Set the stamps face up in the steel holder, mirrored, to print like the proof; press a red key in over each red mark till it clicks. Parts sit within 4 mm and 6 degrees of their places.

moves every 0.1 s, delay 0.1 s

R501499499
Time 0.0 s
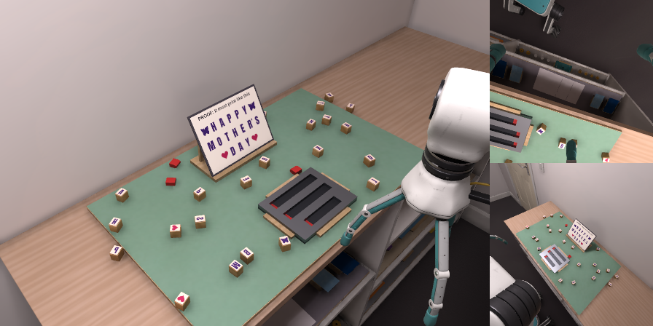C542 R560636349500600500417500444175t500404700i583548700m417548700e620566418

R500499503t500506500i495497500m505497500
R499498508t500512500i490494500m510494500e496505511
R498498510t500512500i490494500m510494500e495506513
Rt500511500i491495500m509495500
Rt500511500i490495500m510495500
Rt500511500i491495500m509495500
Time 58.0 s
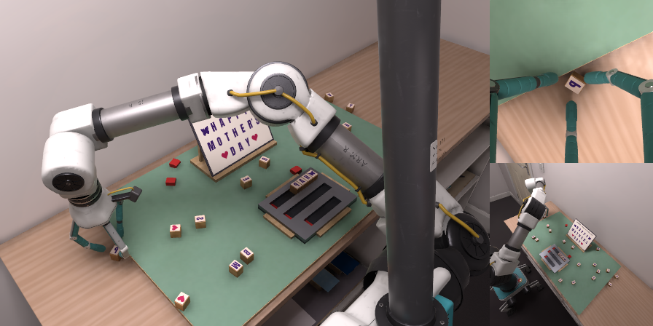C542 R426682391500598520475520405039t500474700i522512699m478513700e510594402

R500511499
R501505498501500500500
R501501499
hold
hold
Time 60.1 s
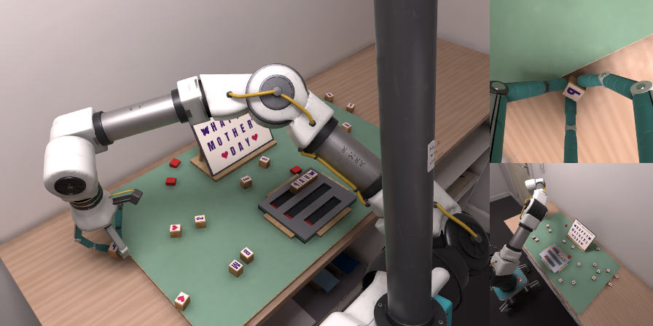C542 R426682392500598521476520405016t500488698i514507699m486507699e510595403

R550465517500473500500
R567476523500464500500
R577486527500459500500
R582493529500456499500t500505499m516495495
R583497529500455499500e588503559
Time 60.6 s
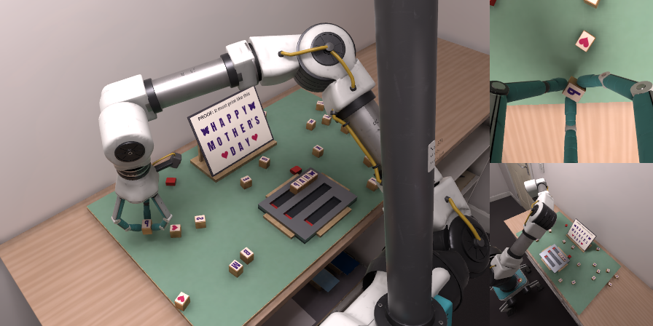C542 R447671400491598519514521403016t500488697i514507699m486507699e531584417

R584498529500454499500
R583499529500454499500
R582503529500455499500
R580509529500456499500e597540539
R571515525500461499500i484496495m517495494
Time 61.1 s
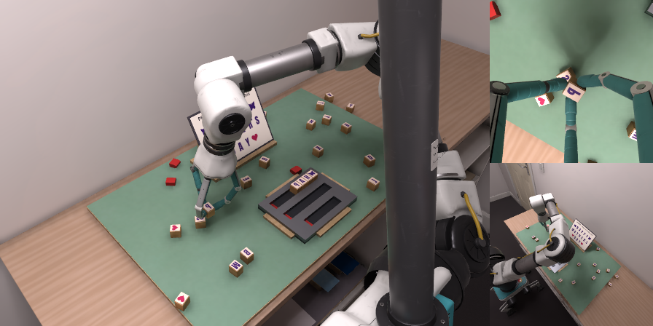C542 R478671411482598511567521429016t500488698i514507699m486507699e568589439

R556517519500468499500
R537519512501478499500
R519521506t500504499i485497496m516496495
R508520501
R502517499i484496495
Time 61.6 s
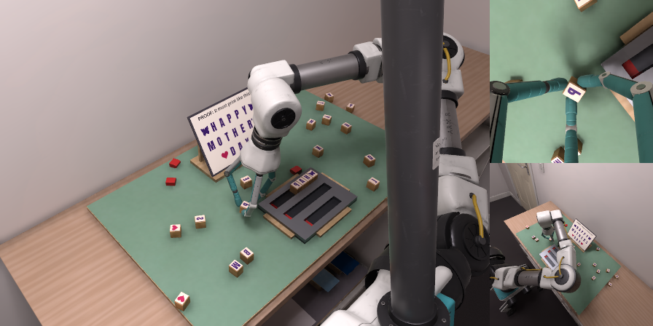C542 R496679417479598504588520457017t500488698i514508699m487508699e593602447

R501512498t500503499i483496494m516495494
R500507498
R500504499
Ri484497495
hold
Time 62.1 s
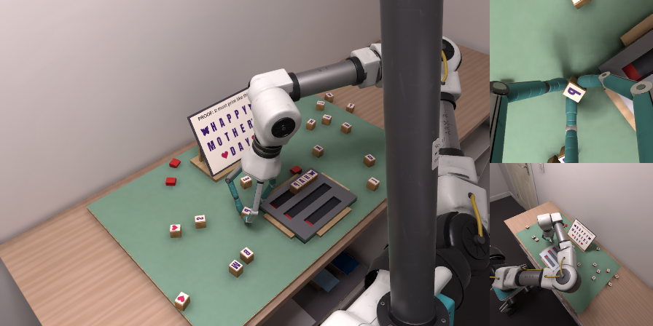C542 R497683417480598505588520457016t500488698i514508699m486508699e592604448

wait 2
Rt500501500i492499498m508498498
Rt500499500i500500501m500500501
Ri501500500m499500500
Rt500498500i501501500m499501500
Rt500498500i501501499m499501499
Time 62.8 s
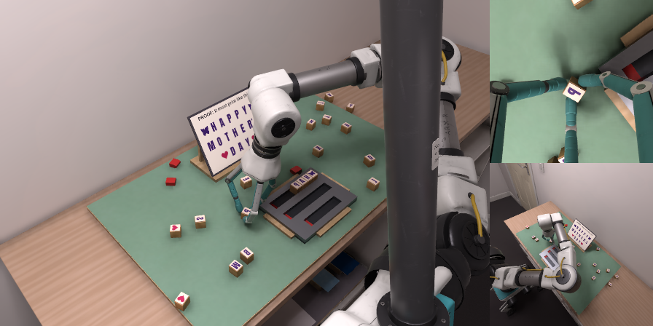C542 R496683417480598505588520457019t500487698i516508700m485508700e592604448

Rt500497500i502502500m498502500
Rt500491501i507504500m494504500
Rt500490501i506504500
hold
Ri501501500m498501500
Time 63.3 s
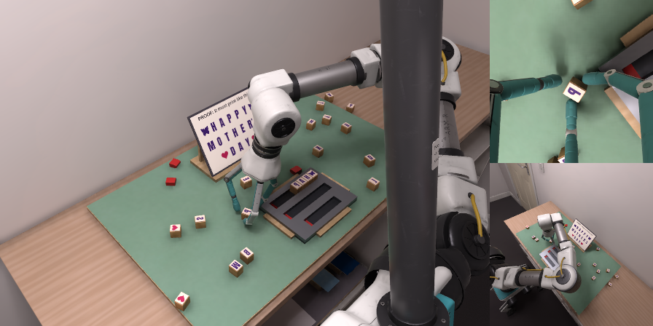C542 R497683418480598505588520457035t500478699i522512699m479512700e592604448

R500497498t500499500
R500493498t500499500
R500488498
R500484498
R500482499500496500500
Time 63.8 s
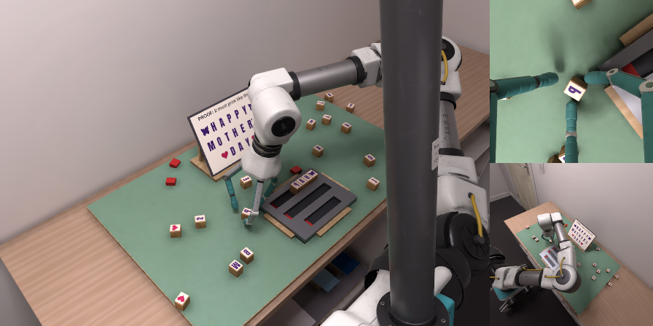C542 R497682417480598505588520457039t500474699i523513699m477513700e593604448

R500480499500490499500e504499499
R499481500500478497500e503501501
R499484500500463495500e498505503
R499489499501450493500e490509505
R498494499502442493500e483512506
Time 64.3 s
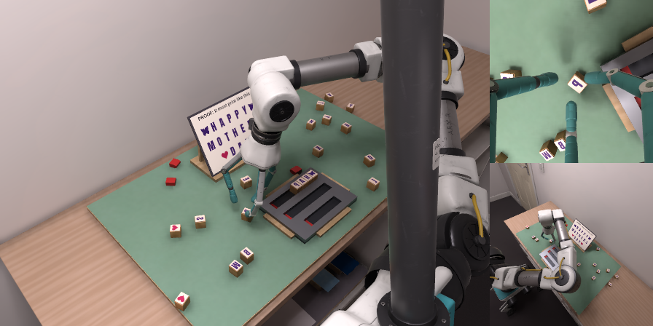C542 R497675417482598501595518474039t500474699i523513699m477513700e593603448

R498497498503438493500e478510505
R498498497504436493500
R499500496505436494500
R499503496506437494500e477506503
R499505496506444496500e483504502
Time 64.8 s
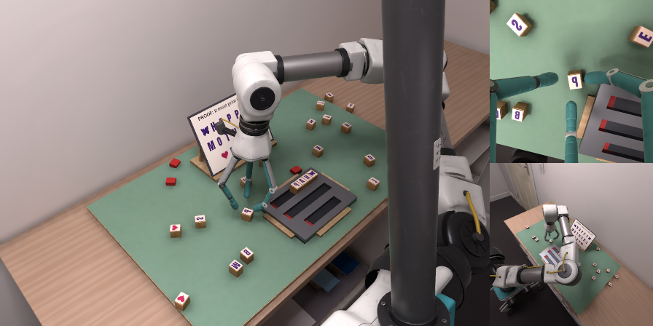C542 R497674417494600495585508552039t500474699i523513699m477513700e585606450

R499506496506455497500
R500505497504470499500
R500504498502483499500
hold
hold
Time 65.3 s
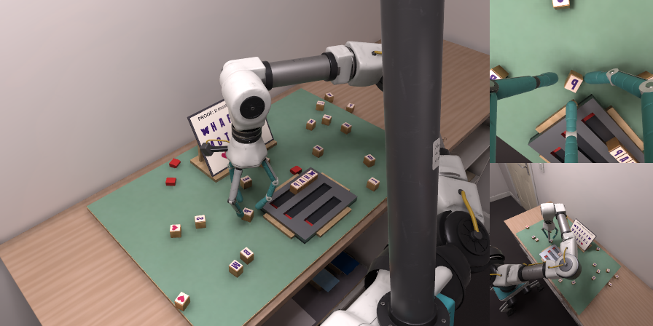C542 R497677416500600499544501590039t500474699i523513699m477513700e579607450

hold
hold
R501506498501499500500
R501512498
R501517498
